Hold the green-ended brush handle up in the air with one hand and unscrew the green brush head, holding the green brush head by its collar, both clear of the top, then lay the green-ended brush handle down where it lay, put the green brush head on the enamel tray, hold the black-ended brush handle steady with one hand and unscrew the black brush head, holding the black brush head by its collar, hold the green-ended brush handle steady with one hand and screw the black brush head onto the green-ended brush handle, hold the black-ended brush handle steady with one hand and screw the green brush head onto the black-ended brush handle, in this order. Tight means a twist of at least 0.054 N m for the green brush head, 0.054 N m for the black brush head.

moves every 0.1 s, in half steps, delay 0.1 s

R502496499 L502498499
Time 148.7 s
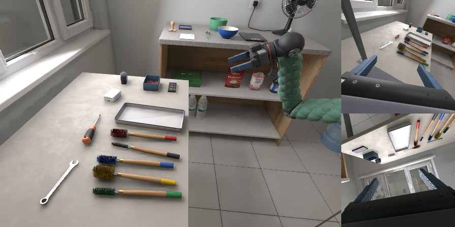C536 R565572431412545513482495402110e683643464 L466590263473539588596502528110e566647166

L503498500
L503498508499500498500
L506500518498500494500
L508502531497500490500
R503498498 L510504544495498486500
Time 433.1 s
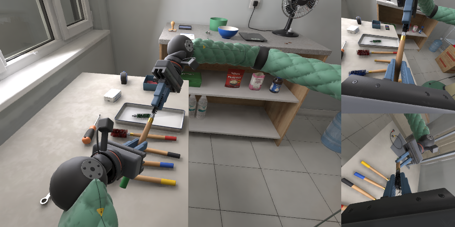C536 R494580361468555423453420462014e616575470 L486595340535541584593500462016e530596187

R500496497482530459500
R502496496483530460500
R502498496491520474500
hold
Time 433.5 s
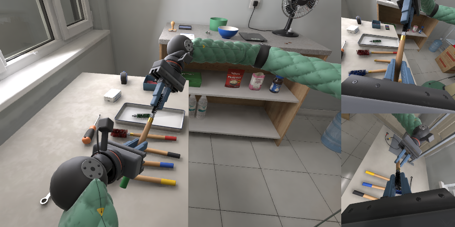C536 R494580361468555423428433482014e617572471 L486596340535541584593499462016e530596187

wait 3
R502496499500500500500
R502498496
hold
hold
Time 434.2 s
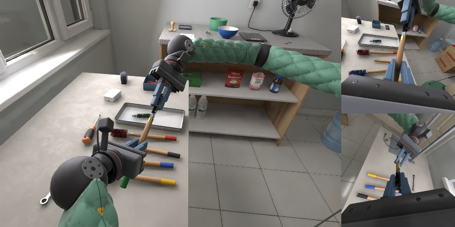C536 R494580361468555423425436485014e617572471 L486596340535541584593500462016e530596187

hold
R502498496493512483500
R502498496485524466500
R502496496484530457500
R500496497483530460500
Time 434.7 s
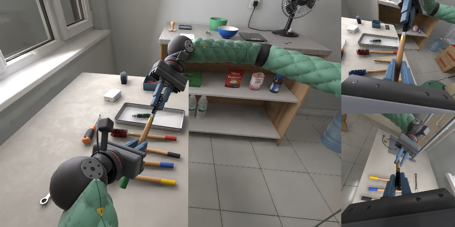C536 R494580361468555423417444495014e617571471 L486596340535541584593499462016e530596187

R500498497488520474500
hold
hold
hold
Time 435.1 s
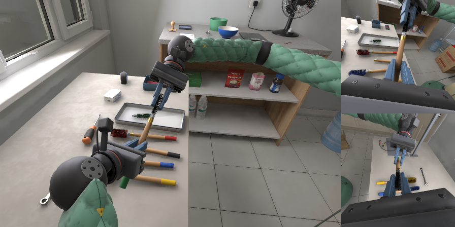C536 R494580361468555423409461510014e617569471 L486596340535541584593499462016e530596187

R502496496500500500523
hold
hold
hold
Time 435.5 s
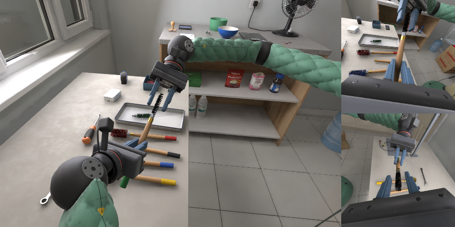C536 R494580361468555423409461510037e617569471 L486595340534541585593500462016e530596187

R505492506500500500519
R513480520
R519466539e516488508
R526456553 Le496500511
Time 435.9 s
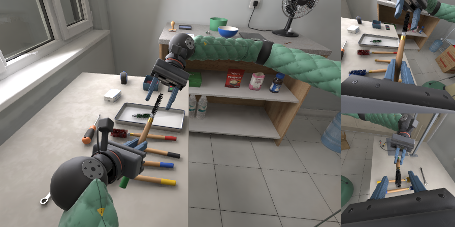C536 R496577364468555423409461510056e619569472 L485596340534541585593500462016e530596187

R529450563506492511500
R533444568514478529500
R528450561520466545500 L502500499499496498500
R523460548523460555500 L502502499496488498500
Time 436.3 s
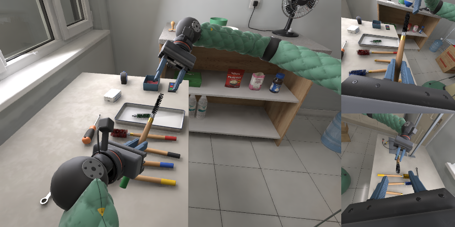C536 R502567378468556423414448499056e628566476 L486596340534541585593500463016e530595186

R518470534524458559500 L499506496492476496500
R514474529525456561500 L499510496491468494500
R513478528527456560500 L498512494490460493500
R511480529527456560500 L499514496486456491500
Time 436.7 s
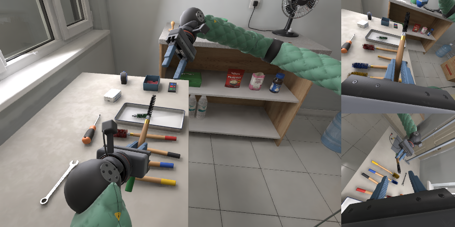C536 R505562386468555423448422465056e632568478 L485598340520545587598494480016e531592181

R513482530527456560500 L498516494483452490500
R512484533525456561500 L498516494484452492500
R511486534525458561500e503512500 L498516491486452491500
R509486536525456561500 L500516490484452489500
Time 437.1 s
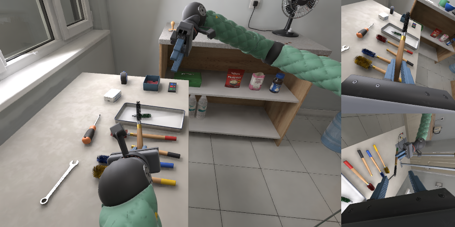C536 R507559393468555423499419442056e635572479 L485602339494554584598488515016e532578175

R507490540528456561500 L499516488484452489500
R502500546530458560500 L499518488484450489500
R490520550533466555500 L500518490484450489500
R472548553536478548500 L502518489484452492500e484484539
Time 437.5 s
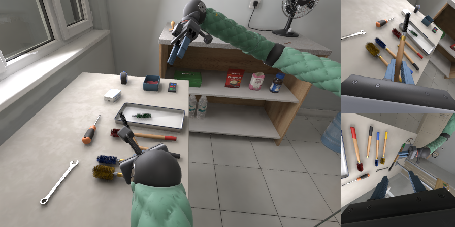C536 R507559403467556424550442435056e637574479 L484606337471564572586484549016e531565175

R458570554536494538500 L502516489484452492500e482490543
R450582547531508525500 L503514488486452491500e483492547
R445588540527518513500e489518496 L504516485484450489500
R442594536524526505500e482522493 L504520485484450489500
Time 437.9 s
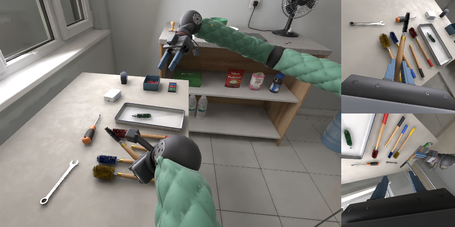C536 R498574414455563437562472427056e639577480 L484610335454573551563485577016e529561181

R442584533520530503500e476512491 L503516488483450490500
R444592529517532500500 L508524487483452490500
R444590529516534498500 L509530486483452490500
R444588529518536497500 L508540484484452489500
